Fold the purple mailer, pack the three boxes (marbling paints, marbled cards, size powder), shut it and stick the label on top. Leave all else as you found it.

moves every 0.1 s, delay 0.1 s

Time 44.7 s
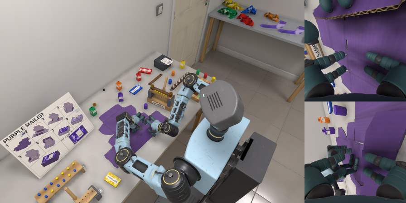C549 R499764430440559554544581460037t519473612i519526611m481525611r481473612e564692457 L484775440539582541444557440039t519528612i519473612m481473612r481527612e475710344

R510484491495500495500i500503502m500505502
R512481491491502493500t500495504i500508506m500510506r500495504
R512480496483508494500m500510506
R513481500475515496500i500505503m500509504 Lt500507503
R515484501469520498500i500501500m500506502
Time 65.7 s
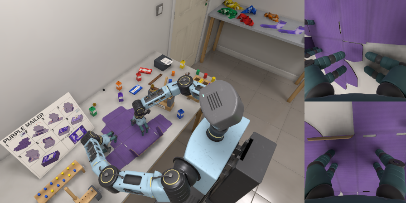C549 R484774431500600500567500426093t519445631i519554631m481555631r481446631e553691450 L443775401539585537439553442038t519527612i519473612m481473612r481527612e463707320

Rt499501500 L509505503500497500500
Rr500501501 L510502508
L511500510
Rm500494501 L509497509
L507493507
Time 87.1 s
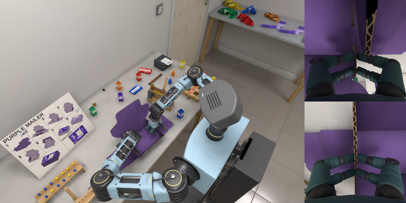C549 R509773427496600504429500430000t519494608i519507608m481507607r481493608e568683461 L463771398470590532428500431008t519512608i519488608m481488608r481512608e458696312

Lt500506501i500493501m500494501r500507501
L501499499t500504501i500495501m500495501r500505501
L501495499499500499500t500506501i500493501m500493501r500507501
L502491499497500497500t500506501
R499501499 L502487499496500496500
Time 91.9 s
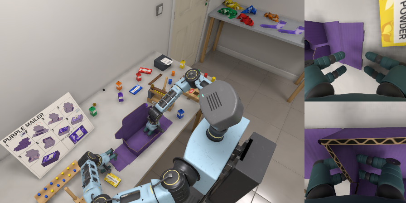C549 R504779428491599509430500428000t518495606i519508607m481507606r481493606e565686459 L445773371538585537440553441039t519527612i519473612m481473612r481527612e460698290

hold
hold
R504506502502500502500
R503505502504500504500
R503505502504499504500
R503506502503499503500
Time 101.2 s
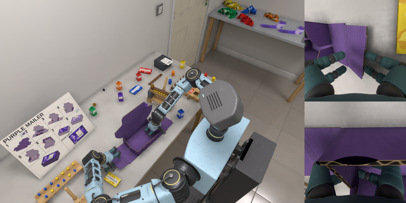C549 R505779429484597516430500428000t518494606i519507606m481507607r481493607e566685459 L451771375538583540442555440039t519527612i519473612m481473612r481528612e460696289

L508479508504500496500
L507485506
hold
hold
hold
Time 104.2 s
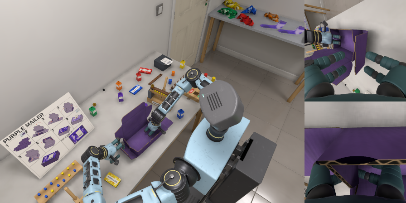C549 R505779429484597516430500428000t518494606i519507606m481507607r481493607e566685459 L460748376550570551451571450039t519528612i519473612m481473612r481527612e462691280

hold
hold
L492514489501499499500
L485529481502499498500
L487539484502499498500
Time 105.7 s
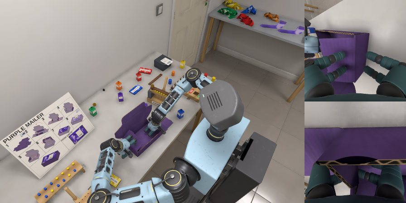C549 R505779429484597516430500428000t518494606i519507606m481507607r481493607e566685459 L476764391538584538442554439035t519526611i519476610m481475610r481525611e458694300

L504524505476500524500t500487491i500517488m500517488r500482487
L500524501477500522500t500503500i500494501m500495501r500505501e501494550
L500523500480500519500t500500501i500498504m500498503r500501504e503495546
L499521499484500515500t500494497i500506500m500506500r500492499
L497515497488500511500t500486491i500519487m500519488r500481487
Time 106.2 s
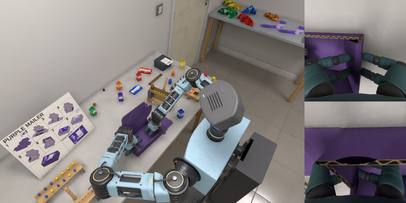C549 R505779429484597516430500428000t518494606i519507606m481507607r481493607e566685459 L476773392508599508431512428021t519520608i519483606m481483606r481519607e458691319

Rt500506497i500490494m500490493r500510493 L498510497493500506500t500486490i500520483m500519484r500479483
L498509497t500488491i500517485m500517486
L499507498t500489492i500514490m500514490r500482485
L500503499i500508496m500508496r500486489
L499502498
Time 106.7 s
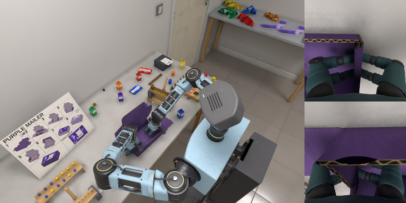C549 R505779429484597516430500428000t518494606i519507606m481507607r481493607e566685459 L475775391500600501431500427003t519513606i519493601m481493601r481512603e458691322

L499501498m500508496
L499501498t500493493
L498501498i500509494
Lm500509494r500486488
L499501498
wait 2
Rt500505498i500492496m500492495r500508495 L500501496493501495500t500494495i500507496m500507496r500487489
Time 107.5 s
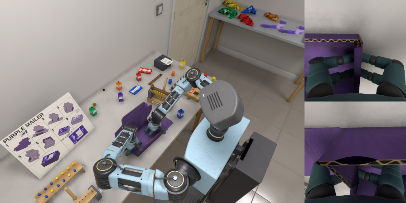C549 R505779429484597516430500428000t518494606i519507606m481507607r481493607e566685459 L474775391500600500431500428003t519513606i519493602m481493602r481512604e458691322

Rt500502499i500497498m500497498r500503498 L502501494487501490500t500497497i500504499m500504499r500490493
Rt500499500i500501500m500501500r500499500 L504502492482501486500t500500499i500500501m500500502r500494496
R501505500 L507502490480501484500t500502500i500499501m500497504r500497498
R501500500500500499500t500497501i500503501m500503500r500497500 L509503489479501483500t500503501i500499500m500496504r500499499
R502495500498500498500t500495501i500505501m500504500r500495500 L510502489479502483500i500498500r500502503
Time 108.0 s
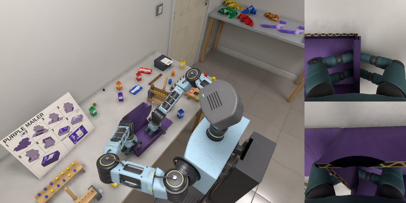C549 R505779429484597516430500428000t518493605i519509605m481509607r481491607e566685459 L476775388516596477430494429009t519514606i519489606m481489605r481511603e461693330

R503489501497500497500t500484503i500517504m500517501r500483502 L510501490480502483500i500498501r500503504
R503485500496500496500t500481504i500518505m500516503r500483503 L510500492482502484500t500500501i500500501m500501501r500500504
R504484500496500496500t500486504i500512504r500488503 L508503494488501489500t500499501i500501501r500499502
R503484500496500496500t500494502 L504507496494500494500
R503485500496500496500 L502511497t500498500
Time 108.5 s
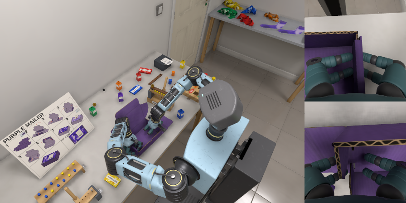C549 R506774429489599511430500428036t518474610i519526610m481525610r481475610e568683461 L479775385532584456427492432010t519515608i519488607m481489606r481514607e466699338

R503485500496500495500 L501512498i500501501r500498500
R503482501496500495500 L500513498i500501500m500500501
R502478503496500496500t500499501i500502501m500502501r500498501 L499512498
R504468505497500497500e510483504
R506460506496500499500m500502501
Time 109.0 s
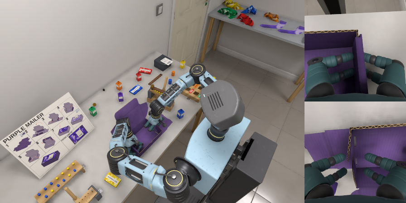C549 R508765430494600505430500428038t518473611i519527611m481526611r481473611e571679462 L480777385530585456427491432009t519514608i519489607m481491604r481514608e467700339

R506462504488499506500m500501501r500499501 L499504497500498496500
R507473501479499514500 L499499497502496494500e496499493
R509484502473499520500 L499495497503495493500
R513492506473499521500 L499492496503495493500
R519503516478499518500 L496494492503496494500
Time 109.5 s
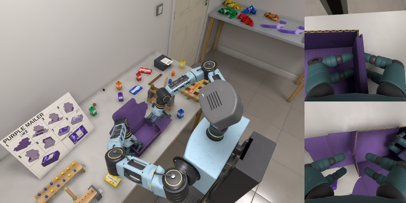C549 R511754431476594477435467432038t518473611i519527611m481527612r481472612e593679468 L479776385536584460429497430009t519514608i519489607m481491605r481514609e465699337

R525516527484500514500 L491496486
R526530531490500509500 L486499482501498498500
R523539530494500506500 L483500480m500500501
R516544522 L483501480
R510544513e497513499 L484502481t500499500i500501500m500501500
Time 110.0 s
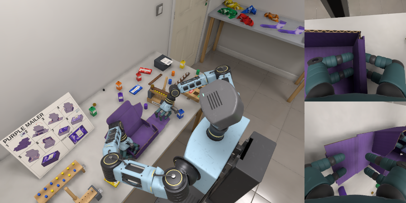C549 R520765442463585462441447439038t518473611i519527611m481527612r481472612e610687466 L474775379539584463431500428008t519514608i519489607m481490606r481513608e462698330

R505532505e493509500 L489504486m500502500
Re493502501 L494507492
L498507496
hold
R499500499 Lt500498499
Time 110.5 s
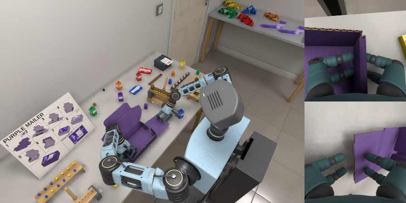C549 R522773444463585462441447439038t518473611i519527612m481527612r481472612e608688466 L471776376538585463430500428008t519514609i519490607m481491606r481513608e461698328

Lr500499500
hold
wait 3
R497499498
hold
hold
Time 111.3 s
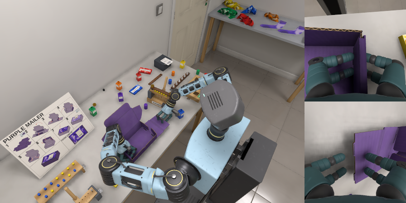C549 R522773444463585462441447439038t518473611i519527612m481527612r481472612e608688467 L471776376537585463430500429008t519514609i519490607m481491606r481513609e461698327

hold
hold
R493500494499499501500
R487501488497498503500
R483501483496498504500 L499503498497499499500
R484499480496498504500 L499503498496499500500
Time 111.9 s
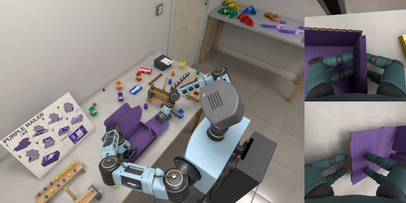C549 R519773441462583460443445439038t518473611i519527612m481527612r481472612e605690467 L471776376537585463430500429008t519514609i519490607m481491606r481513609e461698328

R489495484 L500503498494499502500
R494492489 L500503499492498503500
R500489495 L500503499492498504500
R502487498 L500503499492498504500
R501479496
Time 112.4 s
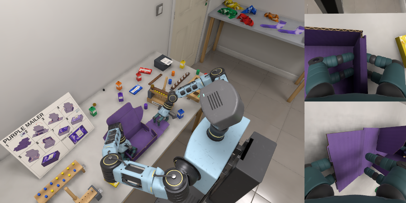C549 R516771437460581457446441440038t518473611i519527612m481527612r481472612e605689467 L471776376531584456430489429008t519514609i519490607m481491606r481513609e463698332

R498473493
R497478493
R498487495500500500500
hold
Rr500501499
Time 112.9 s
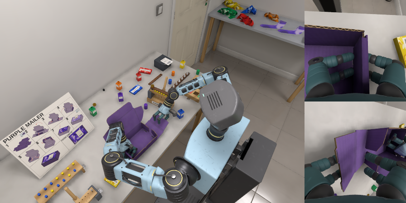C549 R515763435460581457446441440038t518473612i519527612m481527612r481472612e607687467 L471776376530583454431486429009t519515609i519490607m481490605r481513609e463698332

hold
hold
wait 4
R494484489499501501500
R487469479
R478460469499501501500e484485503
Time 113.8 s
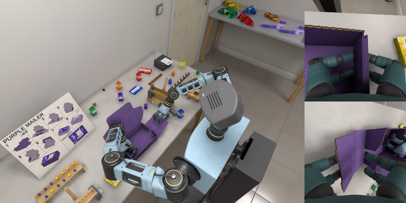C549 R514760433459580457446441441038t518473612i519527612m481527612r481473612e606686467 L471776376531583454431486429009t519515609i519490607m481490605r481513609e463698332

R473463463 Le501498505
R468470459499500501500
R464479456498500501500
R461491454
R461503455
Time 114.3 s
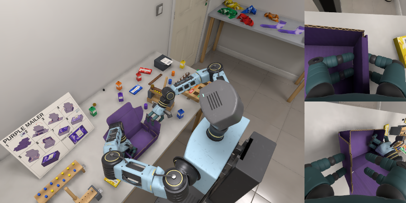C549 R501747418458579456446439442038t518473612i519527612m481527612r481473611e591682467 L471776376531583454431486429009t519515609i519490607m481490605r481513609e463697333

R467516462e451506489
R475525472
R485532483503501499500
R495531493505501497500t501499501
R509503509502501499500 Lr500499500
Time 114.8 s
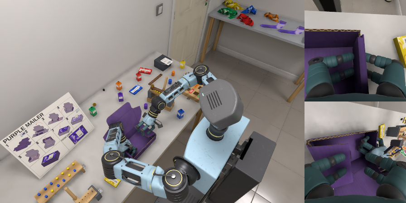C549 R490755405459580457445440442038t518473611i519527612m481527612r481473611e574685463 L471777376531583454431486429008t519514609i519490607m481491605r481513609e463697333

R525473525498500503500
R542460544494500506500t500498501
R554466557492500508500
R560485562492500507500
R558500560493499507500
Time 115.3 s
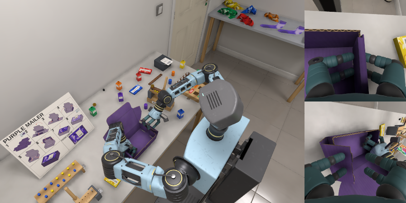C549 R503746420455576453448435445039t519472612i519527612m481527612r481473611e603684467 L471777376531583454431486429008t519514609i519490607m481491605r481513609e463697333

R541506542495499504500
Rt499500499
hold
R501500501500500500500
hold
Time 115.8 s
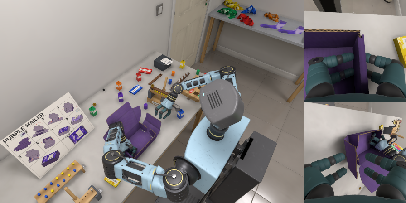C549 R516748433451571449452429448038t518473611i519527612m481527612r481473611e616685465 L471776376531583454431486429008t519514609i519490607m481491605r481513609e463697333

hold
R501514515499496501500
R502529529498493502500e488510502
R499539526498493502500e481512503
R495539509
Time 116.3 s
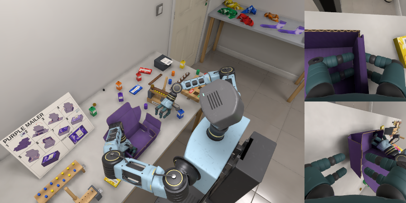C549 R517753439453569445455428447038t518473611i519527612m481527612r481473611e613688466 L471776376531583454431486429008t519514609i519490607m481491605r481513609e463697333

R485526486500499501500
R476512470501500500500
R468499460504501498500
R465494456507501495500e455491503
R465497456511501491500e443482501
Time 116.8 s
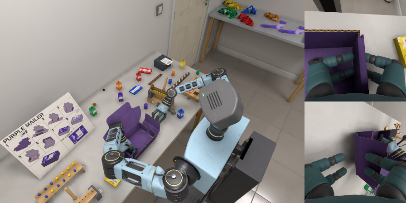C549 R508761431454570445456429446038t518473611i519527611m481527612r481473611e600690467 L471776376531583454431486429008t519514609i519490607m481491605r481513609e463697333

R468504459515500488500t501500500i500499500
R476512468520500484500
R484518479523500482500
R492522489526501480500t500504498i500494497m500493497r500507497
R497524496527501479500t499509495i500488494m500486493r500514493e437482471
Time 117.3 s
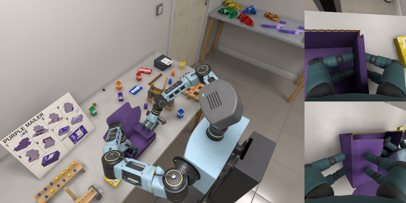C549 R497766418472589465444455431036t519473611i519525610m481527611r481473611e573680463 L471777376531583454431486429008t519514609i519490607m481491605r481513609e463697333

R500524500525501481500t499508496m500488494r500512494e444488469
R501522502522501483500t500503499i500496499m500495498r500505498
R502519502517500487500m500499501r500501502
R502514502513500490500i500501502
R503509502507500494500t500506497i500494498m500495498r500508498
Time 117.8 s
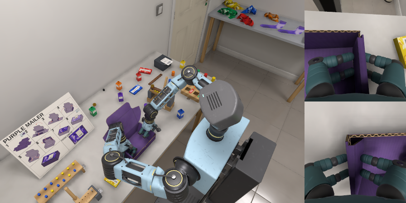C549 R498775419495600496437494423021t519480608i519517607m481518607r481481607e555677452 L471777376531583454431486429008t519514609i519490607m481492605r481514609e463697333

R504505502t500507497i500493497m500493496r500509496
R504502501t500507497i500492496m500493496r500510496
R503500501500500499500t500506498i500493497m500493497r500509497
R503498501r500508497
R503497500t500504498i500494497
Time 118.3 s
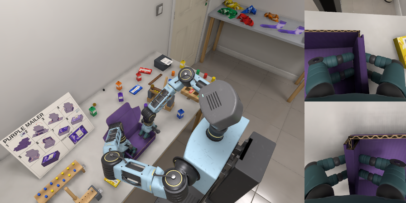C549 R499776420499600501437500423010t519486606i519512605m481512606r481487606e554677451 L471777376531583454431486429008t519514609i519490607m481492605r481514609e463697333

R502497500t500506498i500492496m500493497r500509496
R502497500t500506498i500492496m500492497r500510496
Rt500506498i500492496r500510495
Rt500506497i500491495m500492496r500510494
Ri500490493m500491494r500510493
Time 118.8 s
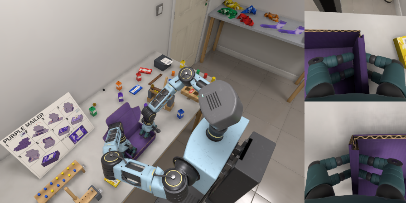C549 R499775421500600501437500423004t519489607i519509606m481510607r481490607e554677452 L471777376531583454431486429008t519514609i519490607m481491605r481514609e463697333

Rt500506495i500490492r500511492
Ri500489492m500490493
Rt500507495i500489491r500512491
Rm500489492
R501499499499500499500i500488490r500513490
R503500498496500493500t500506496i500490492m500491494r500511492
R505500496493500486500t500504498i500493495m500494497r500508495
R508500494490499481500t500502498i500495496m500497498r500505497
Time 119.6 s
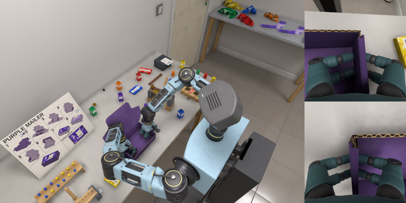C549 R500775420506600497436502423004t519489608i519510607m481509606r481490607e553679451 L471776376531583454431486429008t519514609i519490607m481492605r481514609e463697333

R509500492488499479500t500501499i500496497m500499500r500503499
R510500492487499478500i500497496m500500501r500502499
R510500492486498478500t500500499m500501502r500502500
R510500492486498478500t500499500i500497497m500501502r500501500e484524479
R510501492487498480500i500497497m500501501
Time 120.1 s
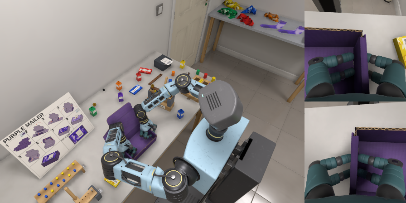C549 R504775417537591480439507421007t519489607i519511607m481511608r481489607e549688446 L471777376531583453431486429009t519515609i519490607m481492605r481514609e463697333

R508504494491499486500r500501500
R505508497i500499500m500500499r500502499
R503510499
R502512500i500500501r500502499
R502513500
